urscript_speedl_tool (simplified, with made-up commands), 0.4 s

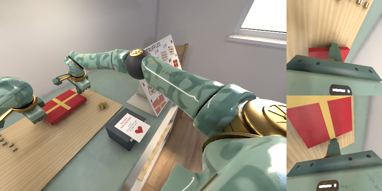R -352 395 475, -36 91 20, -79 -42 46, 0. L -456 396 294, -35 92 20, -79 -40 46, 0. Base. Head -46 42. Camera 1240, 0 67 75, 100 0 0

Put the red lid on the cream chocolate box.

right: speedl(in_tool([0.011, -0.013, 0.025, 0.00, -0.01, 0.02]), a=5)
right: rq_move(255)
left: speedl(in_tool([-0.008, -0.007, 0.023, -0.01, 0.00, 0.00]), a=5)
left: rq_move(255)
set_base([0.000, 0.000, 0.000])
set_head([0.00, 0.00])
